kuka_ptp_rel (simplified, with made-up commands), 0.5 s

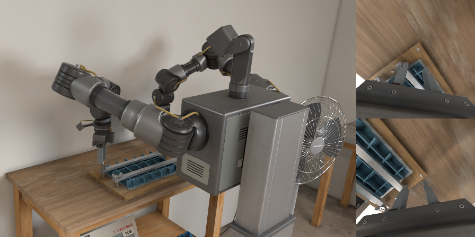R joints 112 11 -124 99 -58 17 115, 525 -113 81, 0 0 -100, 88 -47 0, 38. L joints 108 25 -117 104 -68 12 29, 521 199 80, 0 0 -100, 66 -75 0, 38. Torso joints 713. Base. Camera -739 1078 808, 66 -67 -33, -69 -72 8

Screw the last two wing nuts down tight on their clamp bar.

R: PTP_REL {A1 1.87, A2 1.30, A3 -0.86, A4 8.41, A5 2.10, A6 -2.82, A7 -6.77}
R: GRIP(37.8)
L: PTP_REL {A1 -0.55, A2 3.31, A3 2.17, A4 8.72, A5 -1.20, A6 -2.96, A7 17.03}
L: GRIP(37.8)
SET_base({forward 0.3, left 0.0, turn_left -0.06})
